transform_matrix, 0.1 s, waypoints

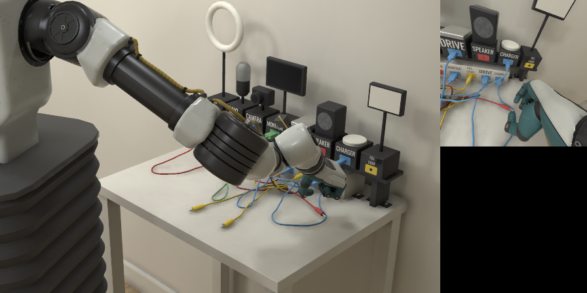R 389 -544 60, 25 24 -94, 69 -73 0, 10, tips 18 29 107, 17 65 108, 6 43 75, -10 40 66, -21 40 59. Base. Camera -1012 -816 809, 86 31 -41, 34 -94 1
matrix: 0.681 0.688 0.252 0.389 0.645 -0.726 0.240 -0.544 0.348 -0.001 -0.938 0.060; gripper: 0.010; thumb: 0.018 0.029 0.107; index: 0.017 0.065 0.108; middle: 0.006 0.043 0.075; ring: -0.010 0.040 0.066; little: -0.021 0.040 0.059
base: 0.000 0.000 0.000

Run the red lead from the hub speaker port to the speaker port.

matrix: 0.652 0.719 0.242 0.399 0.676 -0.695 0.244 -0.555 0.344 0.005 -0.939 0.037; index: 0.018 0.065 0.107; middle: 0.006 0.043 0.074; little: -0.021 0.040 0.058
